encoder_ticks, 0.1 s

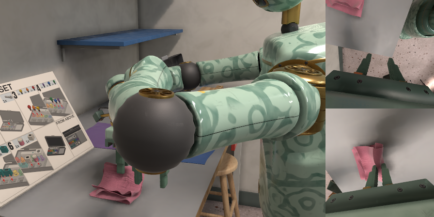R joints 93 2 -86 77 -134 105 -138, 519 62 54, 1 8 -100, -2 -100 -8, 12. L joints 112 65 -94 139 130 -109 19, 369 243 131, 0 0 -100, -100 1 0, 45. Torso joints 221. Base. Camera 135 863 469, 30 -91 -27, -95 -31 -1
3101,2071,1075,2924,521,3247,478,12,3317,2783,980,3628,3529,805,2263,45,221,0,0,2048

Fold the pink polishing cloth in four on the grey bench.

3143,2064,1086,2926,528,3295,510,6,3317,2784,980,3628,3529,806,2263,45,221,0,0,2048
